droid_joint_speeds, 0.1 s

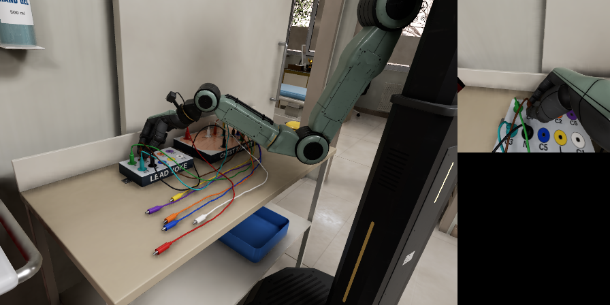R joints -57 11 105 -8 -70 60, 412 531 66, -12 55 -82, 99 15 -4, 2, tips 18 41 149, 23 71 152, 8 54 76, -14 52 68. Torso joints 608. Base. Camera -378 748 424, 76 -51 -40, -52 -85 9

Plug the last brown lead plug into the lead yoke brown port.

[-0.06, -0.02, 0.03, -0.14, 0.02, 0.05, 0.94, 0.013, 0.002, 0.000, 0.000, 0.000, 0.000, 0.000, -0.010, 0.040, 0.000, -0.010, 0.040, 0.000, 0.000, 0.000, 0.00]
